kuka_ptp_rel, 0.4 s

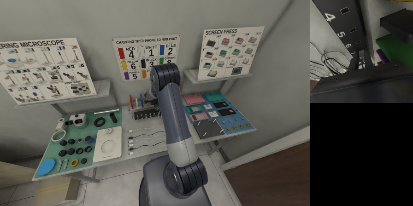R joints -7 52 86 -38 44 127, 559 -32 68, 13 -41 -90, 99 0 14, 18. Torso joints 538. Base. Head -12 48. Camera 19 137 762, 65 -14 -74, -21 -98 0

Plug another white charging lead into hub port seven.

PTP_REL {A1 1.14, A2 -3.11, A3 2.17, A4 0.40, A5 0.28, A6 -1.72}
